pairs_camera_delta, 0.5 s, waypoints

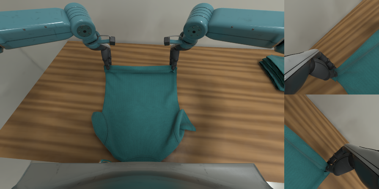R 149 -139 521, 0 73 68, 0 -68 73, 0, tips 15 38 125, 21 50 126, 3 46 123. L -164 -139 520, 0 73 68, 0 68 -73, 0, tips 14 -38 125, 21 -51 126, 5 -49 126. Base. Head 0 58. Camera 464, 0 -53 -85

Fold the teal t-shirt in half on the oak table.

R: position x=+0 y=-6 z=+57 rotation rx=-7.3 ry=+0.0 rz=+0.0 thumb thumb_x=+5 thumb_y=+36 thumb_z=-19 index index_x=-3 index_y=-23 index_z=-12 middle middle_x=+3 middle_y=-8 middle_z=-5 | L: position x=+0 y=-5 z=+58 rotation rx=-7.3 ry=+0.0 rz=+0.1 thumb thumb_x=+5 thumb_y=-38 thumb_z=-20 index index_x=-2 index_y=+23 index_z=-12 middle middle_x=+0 middle_y=+14 middle_z=-8 | base forward=+0 left=+0 turn_left=+0.0
